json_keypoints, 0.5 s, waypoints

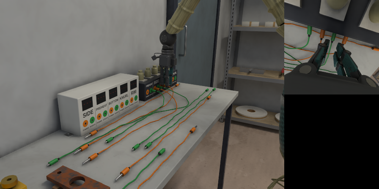R 651 -454 83, 2 -1 -100, -30 -95 0, 24. Camera 423 799 433, 26 -91 -32, -96 -28 -1
{"arm": {"points": [649.0, -452.3, 202.8, 657.5, -432.7, 82.7, 644.4, -474.4, 82.9]}}

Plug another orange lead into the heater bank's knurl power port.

{"arm": {"points": [618.3, -522.3, 211.8, 643.4, -504.7, 93.7, 609.4, -532.1, 90.5]}}
